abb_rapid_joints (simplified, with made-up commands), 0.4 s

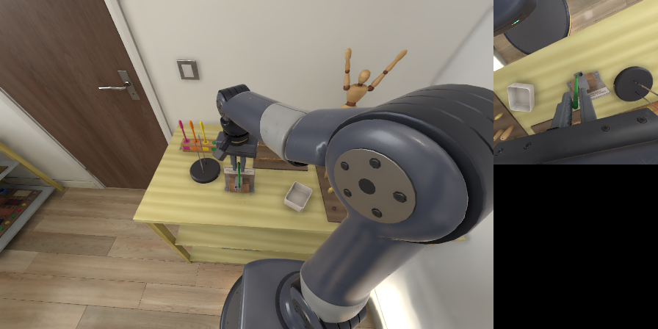R joints -33 16 90 0 74 -142, 385 210 211, 0 0 -100, 10 100 0, 14. Torso joints 441. Base. Head 4 50. Camera 18 159 662, 64 4 -77, 7 -100 0
MoveAbsJ [-32.8,16.0,89.7,-0.1,74.4,-141.5], v10, fine, tool0;
g_MoveTo 14.4;
Set_torso [441.0];
Set_base [0.0,0.0,0.0];
Set_head [4.0,49.9];

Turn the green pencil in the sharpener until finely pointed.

MoveAbsJ [-32.7,16.0,89.7,0.2,74.4,-167.4], v10, fine, tool0;
g_MoveTo 0.4;
Set_base [0.0,0.1,0.0];
Set_head [4.0,49.7];
